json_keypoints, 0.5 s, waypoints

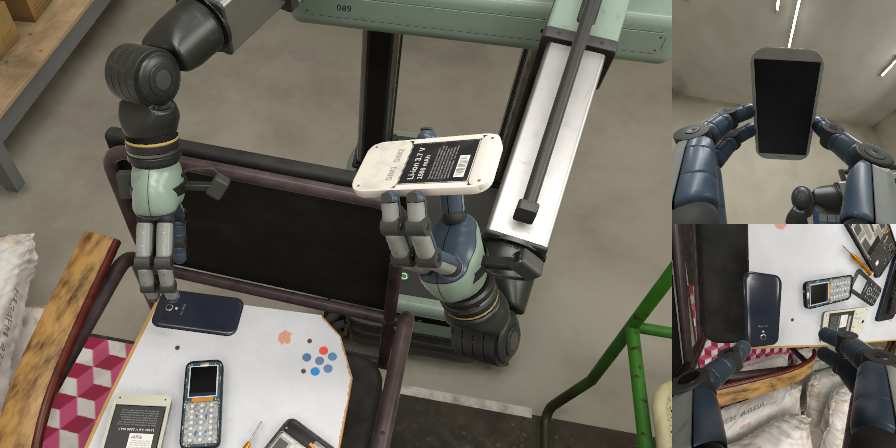R 618 -339 93, 40 8 -91, 90 17 41, 71, tips 0 -45 146, 12 44 147, -12 44 147. L 641 -54 350, -5 -41 91, -99 16 2, 58, tips 0 38 145, 12 -37 146, -12 -37 146. Camera 1014 -54 739, -61 -12 -78, -19 98 0
{"right": {"points": [570.1, -348.9, 202.4, 577.5, -346.6, 74.3, 659.3, -331.1, 111.8], "thumb": [0.0, -44.6, 145.7], "index": [11.5, 44.0, 146.6], "middle": [-11.5, 43.6, 146.5]}, "left": {"points": [646.4, -4.9, 240.9, 602.6, -48.0, 351.1, 679.3, -60.1, 349.5], "thumb": [0.0, 37.8, 145.1], "index": [11.5, -37.1, 146.2], "middle": [-11.5, -37.0, 146.4]}}

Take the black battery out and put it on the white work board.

{"right": {"points": [549.6, -352.4, 297.5, 589.7, -325.7, 180.9, 642.3, -297.8, 231.5], "thumb": [0.0, -39.4, 145.8], "index": [11.5, 38.2, 146.6], "middle": [-11.5, 38.0, 146.5]}, "left": {"points": [647.2, 0.3, 225.3, 606.0, -68.2, 320.1, 667.7, -78.2, 319.1], "thumb": [0.0, 9.0, 137.2], "index": [11.5, -14.4, 141.3], "middle": [-11.5, -14.4, 141.5]}}
